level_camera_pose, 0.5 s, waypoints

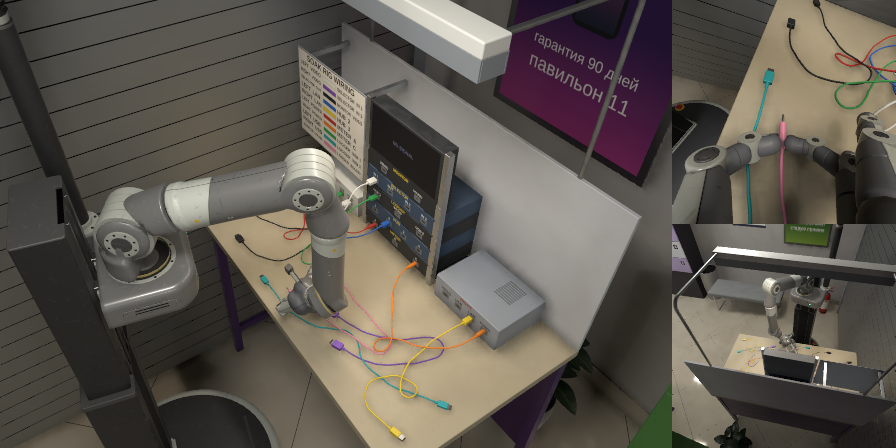R -122 1319 1107, -35 70 62, 75 -18 63, 2, tips 0 -15 158, 30 103 174, 0 10 161, -30 96 176. Camera 1338, 0 69 73, 100 0 0
R470830527465570562575482563002t500500500i500500500m500500500r500500500

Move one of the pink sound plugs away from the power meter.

R470830527464570562575482563014t500496500i500514491m500508500r500517491
